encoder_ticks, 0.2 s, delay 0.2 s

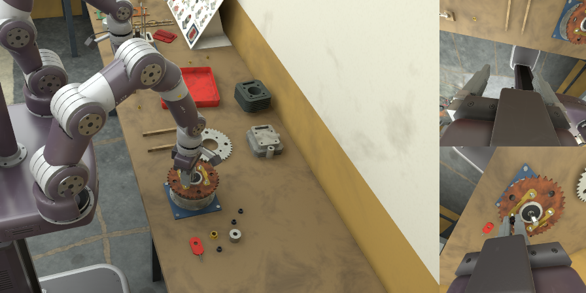R joints -18 24 30 102 1 25 -122, 399 -74 126, 0 0 -100, 64 77 0, 12. L joints 8 -19 21 128 0 50 -8, 280 220 307, 1 0 -100, 0 -100 0, 94. Torso joints 795. Base. Camera 87 -997 1199, 29 66 -69, 94 -32 9
1838,2317,2386,3206,2056,2330,657,12,2137,1833,2284,3502,2046,2617,1960,94,795,0,0,2048

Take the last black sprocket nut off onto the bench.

1937,2374,2333,3109,2053,2424,718,0,2136,1833,2283,3502,2045,2617,1961,94,795,0,0,2048
